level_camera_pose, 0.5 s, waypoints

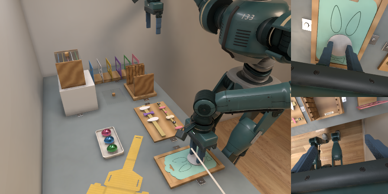R 34 270 1053, 0 100 0, -36 0 93, 110. L 164 546 501, -1 100 0, -37 0 93, 30. Base. Camera 575, -1 53 85, 100 1 0
R509568513500600500464500593110 L541636375499600500463500593030 B500500500

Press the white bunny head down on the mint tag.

L541639375
